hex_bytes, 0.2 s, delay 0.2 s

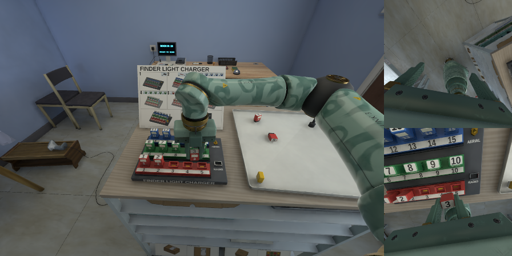R 8 356 312, 0 100 -1, 100 0 5, 29. L -456 237 48, 0 100 -1, 75 1 66, 110. Base. Head -21 39. Camera 468, 0 62 78, 100 0 0

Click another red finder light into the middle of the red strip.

80D71F7F8800802840D3F800800800800800800000800800800800800
